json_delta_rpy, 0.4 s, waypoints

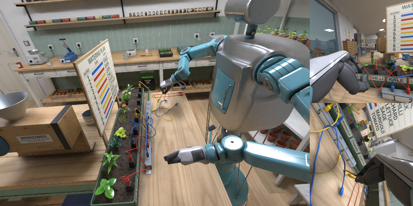R 414 -275 117, 10 -41 -91, 99 2 10, 0, tips 15 40 125, 17 51 126, 6 45 63. L 443 334 171, 63 -43 -65, -76 -50 -41, 12, tips 17 -28 106, 17 -66 108, 6 -44 74. Base. Camera 481 696 652, 1 -84 -54, -100 3 -7

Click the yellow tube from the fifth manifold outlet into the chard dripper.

{"right": {"position": {"x": -35.0, "y": -22.4, "z": 7.1}, "rotation": {"roll": -0.2, "pitch": 0.5, "yaw": -21.1}, "thumb": {"thumb_x": 0.9, "thumb_y": 14.1, "thumb_z": -4.6}, "index": {"index_x": 2.0, "index_y": -13.1, "index_z": -4.9}, "middle": {"middle_x": 0.0, "middle_y": 0.1, "middle_z": 0.0}}, "left": {"position": {"x": 0.3, "y": 0.2, "z": -0.2}, "grip": 0.13, "thumb": {"thumb_x": -0.4, "thumb_y": 0.5, "thumb_z": 0.1}, "index": {"index_x": -0.3, "index_y": 0.0, "index_z": -0.1}, "middle": {"middle_x": -0.4, "middle_y": -0.1, "middle_z": -0.7}}, "base": {"forward": 0.0, "left": 0.3, "turn_left": 0.0}}
